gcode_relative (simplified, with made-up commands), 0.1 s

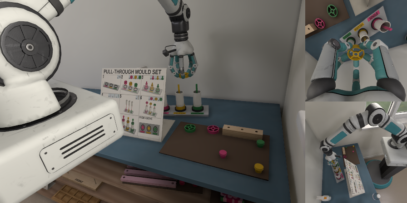R 694 144 212, 0 0 -100, 87 50 0, 41, tips 0 -29 146, 26 -9 146, 17 23 146, -17 24 146, -28 -10 146. Base. Camera -2 -375 495, 61 67 -42, 68 -72 -13

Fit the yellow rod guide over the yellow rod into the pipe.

G91 G1 X1.3 Y10.5 Z-6.5 A0.0 B-0.1 C-1.4 S26.8
